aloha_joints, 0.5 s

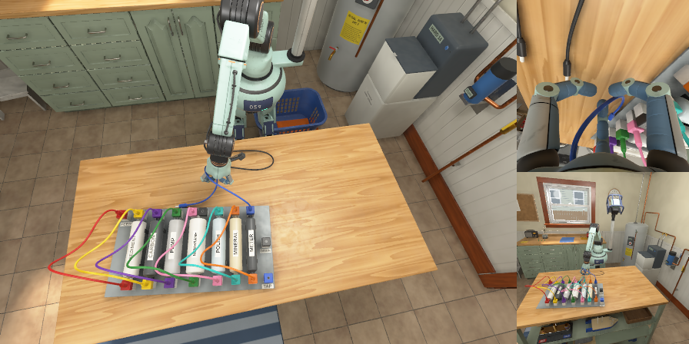R joints 23 37 97 -9 40 -3, 471 -240 66, -3 -14 -99, 97 -23 0, 20, tips 0 -18 132, 15 9 133, -16 9 133. Torso joints 304. Base. Camera 884 -197 937, -42 12 -90, 19 98 4
[0.397, 0.651, 1.688, -0.160, 0.693, -0.044, 0.14, 0.000, -0.018, 0.132, 0.015, 0.009, 0.133, -0.016, 0.009, 0.133, 0.304, 0.000, 0.000, 0.000]

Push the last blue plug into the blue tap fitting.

[0.354, 0.490, 1.752, -0.147, 0.796, -0.021, 0.14, 0.000, -0.018, 0.132, 0.015, 0.009, 0.133, -0.015, 0.009, 0.133, 0.304, 0.000, 0.000, 0.000]
